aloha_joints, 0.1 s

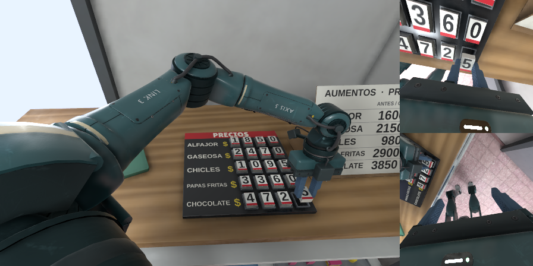R joints 112 38 -91 109 -69 96 -108, 396 -129 273, 0 0 -100, 0 -100 0, 110. L joints 91 16 -107 74 -72 71 97, 495 28 58, -14 -15 -98, 68 -73 1, 27. Torso joints 418. Base. Head 40 40. Camera 94 55 506, 59 49 -64, 64 -77 0
[1.585, 0.271, -1.867, 1.294, -1.263, 1.248, 1.689, 0.24, 1.961, 0.670, -1.584, 1.906, -1.204, 1.684, -1.885, 1.00, 0.418, 0.000, 0.000, 0.000, 0.699, 0.700]

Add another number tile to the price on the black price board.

[1.585, 0.275, -1.868, 1.297, -1.263, 1.248, 1.687, 0.01, 1.961, 0.670, -1.584, 1.906, -1.204, 1.684, -1.885, 1.00, 0.418, 0.000, 0.000, 0.000, 0.699, 0.700]
